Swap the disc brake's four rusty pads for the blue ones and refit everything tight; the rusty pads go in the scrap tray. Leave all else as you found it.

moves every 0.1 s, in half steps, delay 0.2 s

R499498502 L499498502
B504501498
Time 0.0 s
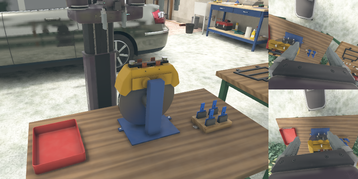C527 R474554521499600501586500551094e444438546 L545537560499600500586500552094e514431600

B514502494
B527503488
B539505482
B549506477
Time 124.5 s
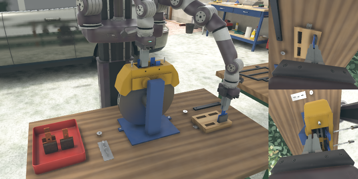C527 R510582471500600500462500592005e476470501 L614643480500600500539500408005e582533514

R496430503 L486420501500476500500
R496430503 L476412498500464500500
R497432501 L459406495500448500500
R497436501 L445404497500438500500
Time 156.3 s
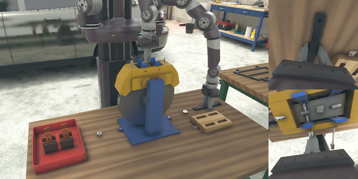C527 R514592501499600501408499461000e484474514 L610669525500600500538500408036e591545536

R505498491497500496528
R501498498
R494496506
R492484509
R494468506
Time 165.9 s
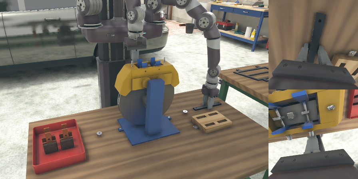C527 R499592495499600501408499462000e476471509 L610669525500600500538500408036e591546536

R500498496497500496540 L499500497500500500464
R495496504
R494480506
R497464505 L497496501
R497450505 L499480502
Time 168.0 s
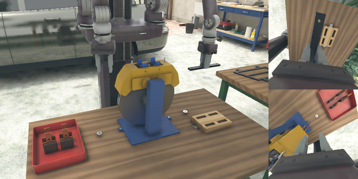C527 R465595464500600501400500507040e455475488 L590597515501600499538499408023e565474537

R482608488497524501500 L429414467
R484608487497522501500 L419428461
R484610487498522499500 L412440457
R486610488498522499500e495604468 L404458455e468482505
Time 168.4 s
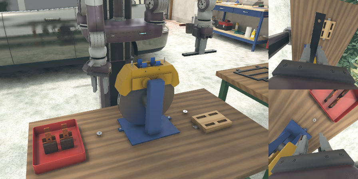C527 R461617460500600501403500524040e456495475 L577578509501600500538499408023e550462542

R485608489497522501500e493606480 L398474452e454486492
R489604491497518501500 L395484450499498502500
R493596496498512499500 L394492452
R496578500497508498500 L393496449
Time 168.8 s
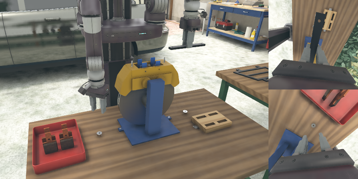C527 R458641457500600501408499539040e455517469 L556570500501600500538500408023e539459541

R499558502 L395498450
R501540503497502501500 L395498450
R500528504 L398498452
R501514503e499518511 L407500457
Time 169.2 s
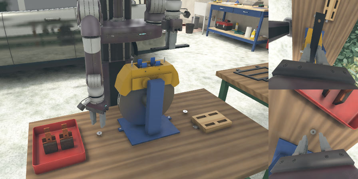C527 R458656456500600500410500543040e455530468 L534570489501600500539500408023e530461535

R501504503 L423502466
L452510480
L476518489
L492524498
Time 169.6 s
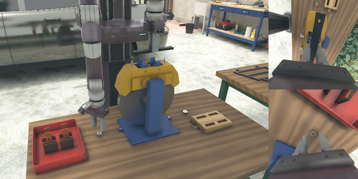C527 R458659457500600500410500544040e455532469 L517571481501600500539500408023e523464529

L499524502499500502500
L499514502
hold
hold
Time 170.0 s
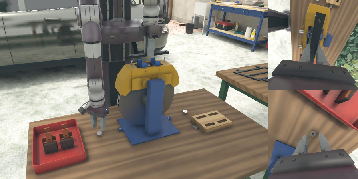C527 R458659457500600500410500544040e455532469 L515576480500600500539500408023e522466526

L501498503
hold
hold
hold
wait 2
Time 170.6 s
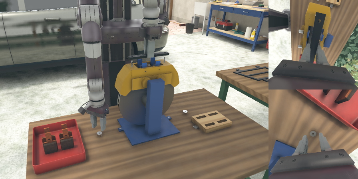C527 R458659457500600500410500544040e455532469 L515576480500600500539500408023e522466526

hold
hold
R502498501 L503498504
R503498502
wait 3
R500510500 L500500500507500504500
R500524500 L500502500515500506500
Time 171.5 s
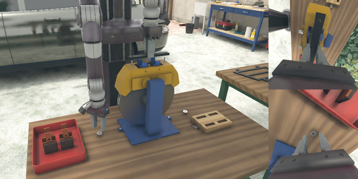C527 R458659457500600500410500544040e455532470 L515576480500600500539500408023e522466526

R500534500 L501508498518500508500
R502536501 L501510498517500507500
R502530501 L502508501510500506500
R501522503 L502504505503500502500
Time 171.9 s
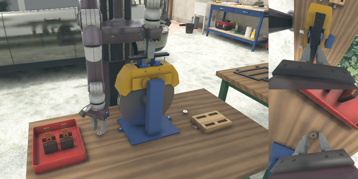C527 R458665456500600500410500544040e455539469 L515578480496599510539511409023e524470520

R500512504 L500502509
L497500510
L498500508
R500498500 L499500506
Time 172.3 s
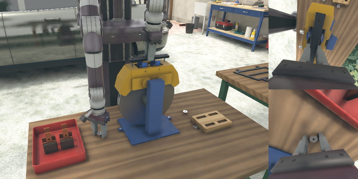C527 R458669457500600500410500544040e455543470 L515579480494599514539515409023e524471520

L500500504495500497500
L501502503487500495500
L502504501482500492500
L500504500482500492500
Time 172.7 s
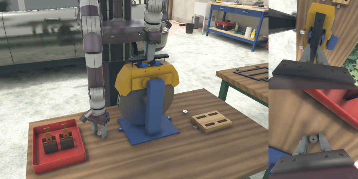C527 R458669456500600500410500544040e455543470 L515579480496599510539511408023e523470522

L500500500489500496500
hold
hold
hold
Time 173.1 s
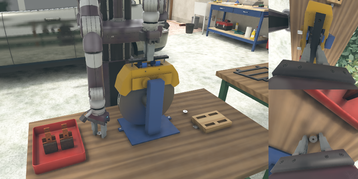C527 R458669457500600500410500544040e455543470 L515580480500600500539500408023e522468524

hold
L501510503498500499500
L501520503
L501520503
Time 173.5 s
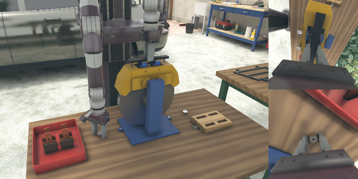C527 R458669457500600500410500544040e455543470 L515580480500600500539500408023e522469524

L501516503
L501512503
L501508503
L501504503
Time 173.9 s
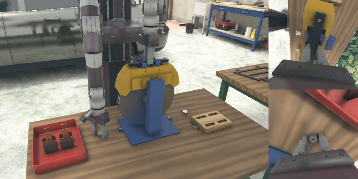C527 R458669456500600500410500544040e455543470 L515585480500600500539500408023e522471521

hold
hold
L501500503500500500517
hold
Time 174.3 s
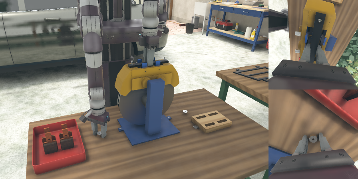C527 R458669457500600500410500544040e455543470 L515586480500600500539500408023e521472521

L499498502
L499494502
L501478503
L503464504
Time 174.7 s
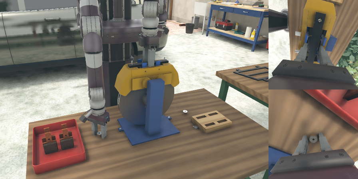C527 R458669457500600500410500544040e455543470 L515585480500600500539500408040e521471521

L503456504
L503456504500498500500
L513468510500492500500
L530482517500486500500
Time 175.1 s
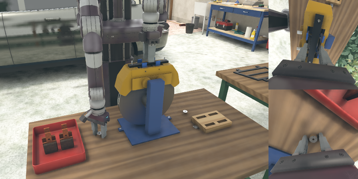C527 R458669457500600500410500544040e455543470 L515578480500600500539499408040e522467526

L553492528500476500500
L575498538500464500500
L589500545500456500500
L599500548500452500500
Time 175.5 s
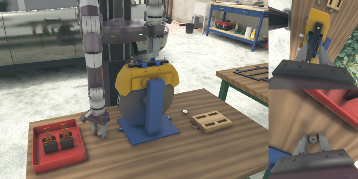C527 R458669457500600500410500544040e455543470 L523575484500600499551499414040e527464530

L601506549501448498500
L598518550501446498500
L593536547501442498500
L584552542501438498500
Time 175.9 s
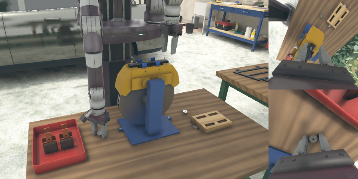C527 R458669457500600500410500544040e455543470 L543576493500600499578500438040e537463535

L572572536501436498500
L560588529501436498500
L545598523501440498500
L533602519499444497500
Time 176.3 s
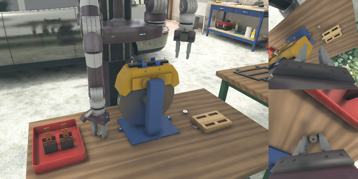C527 R458669457500600500410500544040e455543470 L560589501500600500598500478040e549471529

L524608514498444499500
L521610512498446499500
L518610512499448497500
L516610512499448497500
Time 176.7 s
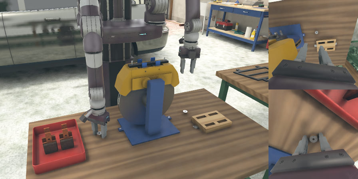C527 R458669457500600500410500544040e455543470 L567611504500600500598500520040e559488519

L517608510498448499500
L517608510498450499500
L514604508498460499500
L509598505498470499500
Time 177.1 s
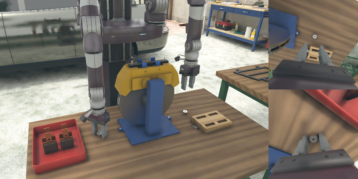C527 R458669457500600500410500544040e455543470 L571634506500600501584500555040e566510515

L503580504498480499500
L498556503498490499500
L499538502499496497500
L499530502
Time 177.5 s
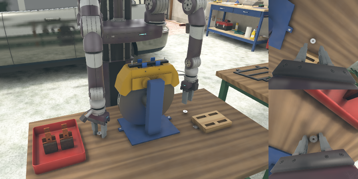C527 R458669457500600500410500544040e455543470 L572653507500600501571500570040e567527514

hold
L497504501
hold
hold
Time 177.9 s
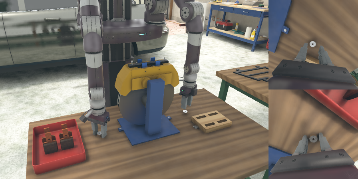C527 R458669457500600500410500544040e455543470 L572658507500600500571499571040e566532516

hold
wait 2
L499510502
L500524500
L500534500
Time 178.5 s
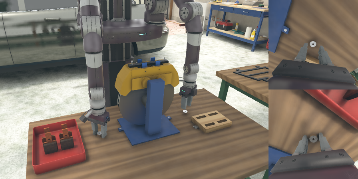C527 R458669457500600500410500544040e455543470 L572659507501600500571499571040e565533517

L500536500
L499532502
L499524502
L499512502
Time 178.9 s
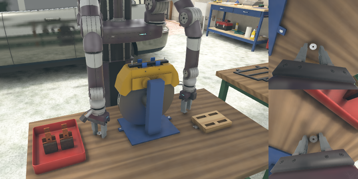C527 R458669457500600500410500544040e455543470 L572666506501600501571499571040e565541517

hold
hold
hold
R499498502500500500460 L502498501500500500460
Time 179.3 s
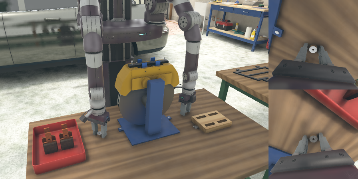C527 R458669457500600500410500544040e455543470 L572669507501600500571499571040e565542517

hold
L499498502
R500498500
hold
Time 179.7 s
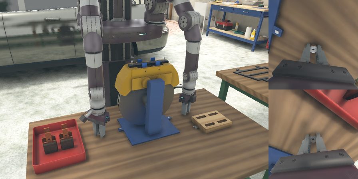C527 R458669457500600500410500544023e455543470 L572669507501600500571499571023e565542517

hold
R499496502 L499496502
R499480502 L499480502500498500500
R499460502 L499460502500496500500
R501436503500498500500 L498434499500486500500
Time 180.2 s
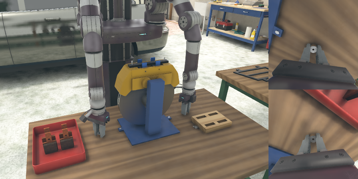C527 R458668456500600500410500544023e455541470 L572667507501600501570499571023e565541517

R500418504501494498500 L496414500499472502500
R504404505501492498500 L489400499499458502500
R508394507502490501500 L482390495500448500500
R509392508502488501500 L477388492502440501500
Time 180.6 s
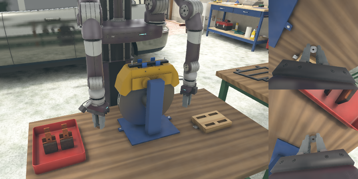C527 R459652457501600499409501541023e455525470 L571650506501600500556500583023e565524517

R512392507502488501500 L475386491502436501500
R512392507502488501500 L475388491501436503500
R511392509502486501500 L476388489499438502500
R513392510503486499500 L476388489499436502500
